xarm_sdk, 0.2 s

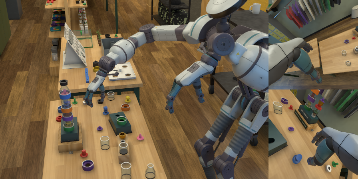R 728 -419 91, -1 -1 -100, 96 26 -1, 68, tips 21 14 153, 34 102 154, 9 102 154. L 662 458 503, 1 0 -100, -100 0 -1, 119, tips 22 14 152, 30 -130 154, 6 -130 154. Base. Camera 1311 1374 1123, -38 -81 -45, -90 43 -1
right.set_servo_cartesian([728.1, -419.0, 91.3, -179.3, 0.3, 105.3])
right.set_gripper_position(485)
right.move_thumb(21.3, 13.7, 152.6)
right.move_index(33.8, 102.3, 154.1)
right.move_middle(8.8, 101.7, 154.3)
left.set_servo_cartesian([662.0, 458.2, 503.4, -179.4, 0.2, -90.1])
left.set_gripper_position(850)
left.move_thumb(21.5, 13.6, 151.9)
left.move_index(29.9, -129.6, 153.6)
left.move_middle(5.8, -130.1, 154.5)
base.move(0.0, 0.0, 0.0)

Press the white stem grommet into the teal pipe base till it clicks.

right.set_servo_cartesian([743.0, -472.9, 84.3, -179.6, -0.1, 107.8])
right.move_thumb(21.2, 13.2, 152.7)
right.move_index(33.8, 102.1, 154.1)
right.move_middle(9.0, 102.5, 154.2)
left.set_servo_cartesian([662.2, 458.3, 502.9, -179.5, 0.2, -90.1])
base.move(0.2, 0.2, 0.0)
